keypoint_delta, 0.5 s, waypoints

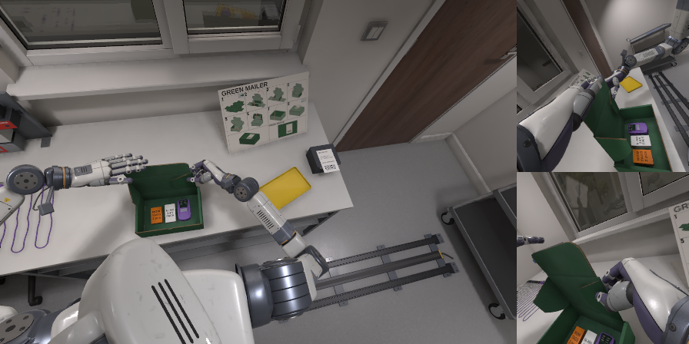R -148 859 385, -88 45 -16, -27 -18 95, 0, tips 14 38 123, 20 53 125, 4 51 124, -13 49 121, -28 50 109. L -327 769 298, 43 90 0, -77 37 -52, 30, tips 57 -103 75, 27 -143 97, 4 -153 102, -18 -145 98, -40 -123 85. Base. Camera 1793, 11 89 43, 99 -12 0

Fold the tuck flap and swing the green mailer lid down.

R500506501502502495499501503t496534482i499477488m501488493r501498499l500500500 L561525511507497494502500486t498499500i500500500m500500500r500501501l500500500 B500500500
